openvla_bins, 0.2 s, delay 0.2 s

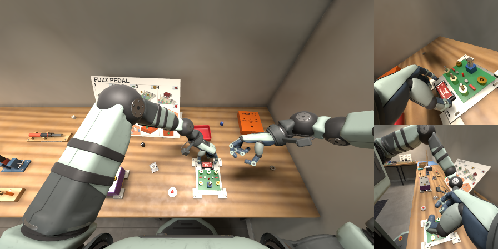R 162 112 435, -43 89 11, -82 -44 36, 12, tips 14 22 90, 14 57 92, 5 36 62, -8 34 55. L 92 166 633, 1 85 53, -100 0 3, 38, tips 13 -5 105, 13 -74 105, 5 -37 62, -8 -34 55. Base. Head 0 52. Camera 645, 0 -62 -79

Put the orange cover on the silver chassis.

128 128 128 128 128 128 37 128 128 128 128 128 128 128 128 128 128 128 128 128 126 125 128 128 128 119 128 128 128 128 128 128 128 128 128 128 128 128 128 128 128 128 128
